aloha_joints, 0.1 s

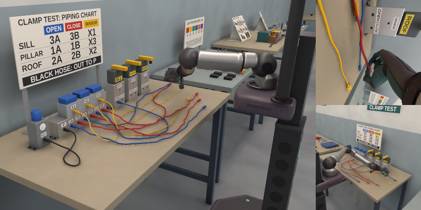R joints -27 87 -68 94 -18 -33 24, 660 -254 63, 24 -77 -58, 96 29 1, 3, tips 18 33 106, 19 58 108, 6 45 63, -10 43 56, -22 42 51. Torso joints 743. Base. Camera -214 1517 671, 45 -82 -37, -87 -49 2
[-0.472, 1.512, -1.183, 1.645, -0.316, -0.580, 0.426, 0.04, 0.018, 0.033, 0.106, 0.019, 0.058, 0.108, 0.006, 0.045, 0.063, -0.010, 0.043, 0.056, -0.022, 0.042, 0.051, 0.743, 0.000, 0.000, 0.000]

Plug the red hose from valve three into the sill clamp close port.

[-0.501, 1.553, -1.229, 1.715, -0.270, -0.834, 0.326, 0.00, 0.018, 0.043, 0.101, 0.020, 0.049, 0.103, 0.007, 0.045, 0.062, -0.010, 0.043, 0.055, -0.021, 0.041, 0.051, 0.743, 0.000, 0.000, 0.000]
